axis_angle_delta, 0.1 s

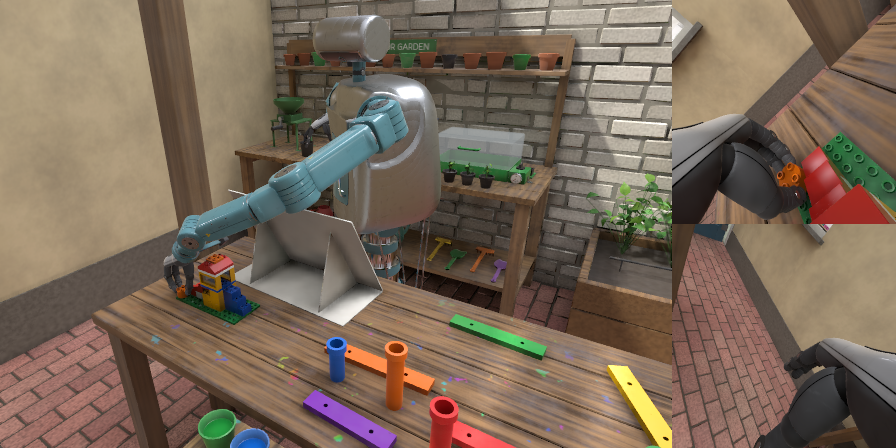R 98 -580 217, 1 0 -100, 97 -26 1, 96, tips 15 -12 123, 21 106 124, 4 106 125. L 627 207 31, 1 1 -100, -70 71 0, 24, tips 15 -27 124, 23 -66 125, 7 -66 125. Base. Camera 422 1293 654, -19 -90 -40, -98 21 -2

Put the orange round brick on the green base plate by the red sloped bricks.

right thumb: 0.0 0.0 0.0
left position: -0.1 0.1 -0.5; rotation: 0.52 0.84 0.14 0.1; gripper: 0.9; thumb: 0.2 -2.6 -0.9; index: -0.1 1.3 -0.4; middle: -0.1 1.4 -0.6
base: 0.0 0.0 0.0
